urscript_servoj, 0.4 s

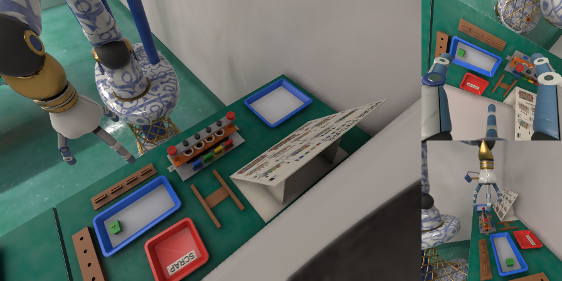R joints 2 9 -16 99 2 72 -109, 449 -113 290, 0 0 -100, 0 100 0, 142, tips 0 -82 147, 71 41 147, -71 41 147. Torso joints 518. Base. Camera 794 7 678, -48 22 -85, 50 87 -5
servoj([0.0391, 0.1545, -0.2754, 1.7348, 0.0435, 1.2588, -1.8954])
rq_move(0)
set_thumb([0.000, -0.082, 0.147])
set_index([0.071, 0.041, 0.147])
set_middle([-0.071, 0.041, 0.147])
set_torso([0.518])
set_base([0.000, 0.000, 0.0000])

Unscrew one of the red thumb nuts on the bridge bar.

servoj([0.0383, 0.1513, -0.2752, 1.7382, 0.0429, 1.2571, -1.8942])
set_base([0.043, 0.007, 0.0751])
